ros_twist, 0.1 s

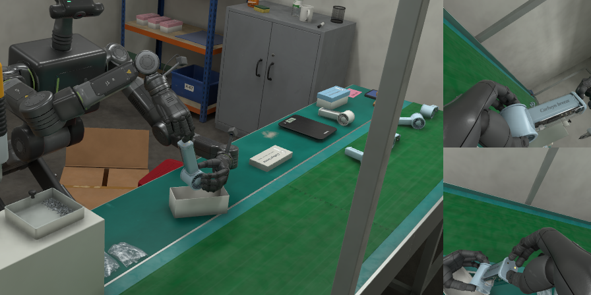R 633 -30 298, 6 30 -95, 96 -28 -2, 14, tips 16 34 125, 25 64 127, 7 61 126, -10 40 66, -21 39 60. L 650 36 161, -28 -95 15, -96 29 3, 49, tips 10 -15 124, 19 -79 125, 5 -80 125, -12 -80 121, -28 -74 109. Camera 1546 -1152 965, -51 74 -43, 79 61 10

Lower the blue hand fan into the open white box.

right_twist: {linear: {x: 0.003, y: 0.002, z: -0.001}, angular: {x: 0.00, y: 0.00, z: 0.00}}
right_gripper: {position: 0.008}
right_thumb: {thumb_x: 0.000, thumb_y: 0.000, thumb_z: 0.000}
right_index: {index_x: 0.000, index_y: 0.000, index_z: 0.000}
right_middle: {middle_x: 0.000, middle_y: 0.000, middle_z: 0.000}
right_ring: {ring_x: 0.000, ring_y: 0.000, ring_z: 0.000}
right_little: {little_x: 0.000, little_y: 0.000, little_z: 0.000}
left_twist: {linear: {x: 0.000, y: 0.000, z: 0.000}, angular: {x: 0.00, y: 0.00, z: 0.00}}
left_gripper: {position: 0.034}
left_thumb: {thumb_x: 0.000, thumb_y: 0.000, thumb_z: 0.000}
left_index: {index_x: 0.000, index_y: 0.000, index_z: 0.000}
left_middle: {middle_x: 0.000, middle_y: 0.000, middle_z: 0.000}
left_ring: {ring_x: 0.000, ring_y: 0.000, ring_z: 0.000}
left_little: {little_x: 0.000, little_y: 0.000, little_z: 0.000}
